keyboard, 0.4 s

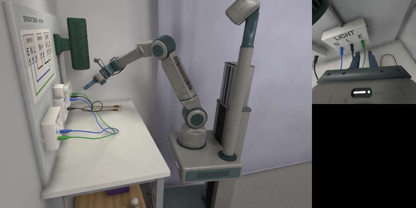R -398 331 1136, -77 60 -21, -14 17 98, 25. Base. Camera 507, 1 35 94, 100 -3 0

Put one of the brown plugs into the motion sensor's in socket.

> d67 r4 w9 k17 e15 l5
